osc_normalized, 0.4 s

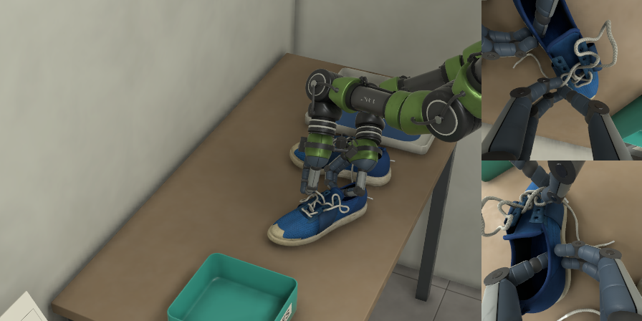R 497 36 47, 35 56 -75, 82 -57 -3, 1, tips 0 -16 128, 12 0 125, -12 6 129. L 532 102 98, 13 5 -99, -37 93 0, 0, tips 0 1 144, 12 -7 146, -12 -2 147. Base. Camera 23 1438 1213, 37 -72 -59, -89 -45 -1

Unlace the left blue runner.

[0.000, 0.000, 0.000, 0.000, 0.000, 0.000, 1.00, 0.000, 0.000, 0.000, 0.000, 0.000, 0.000, 0.000, 0.000, 0.000, -0.022, -0.040, 0.006, -0.134, 0.053, -0.403, 0.99, 0.000, -0.016, -0.014, 0.000, 0.009, -0.013, 0.000, 0.013, -0.007, 0.000, 0.000, 0.000]
